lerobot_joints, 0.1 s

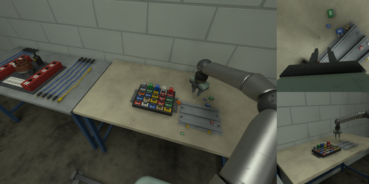R joints 33 60 61 79 -63 70 -100, 682 -30 86, 12 -12 -99, -71 -70 0, 31. Torso joints 519. Base. Camera 10 173 689, 67 20 -71, 28 -96 0
{"j1.pos": 33.4, "j2.pos": 60.4, "j3.pos": 61.2, "j4.pos": 78.5, "j5.pos": -63.2, "j6.pos": 69.7, "j7.pos": -100.3, "grip.pos": 28, "t1.pos": 519.4, "forward.pos": 0.0, "left.pos": 0.0, "turn_left.pos": 0.0}

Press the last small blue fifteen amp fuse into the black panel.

{"j1.pos": 33.4, "j2.pos": 66.3, "j3.pos": 60.4, "j4.pos": 65.8, "j5.pos": -59.5, "j6.pos": 74.5, "j7.pos": -105.1, "grip.pos": 28, "t1.pos": 518.9, "forward.pos": 0.0, "left.pos": -0.1, "turn_left.pos": 0.0}
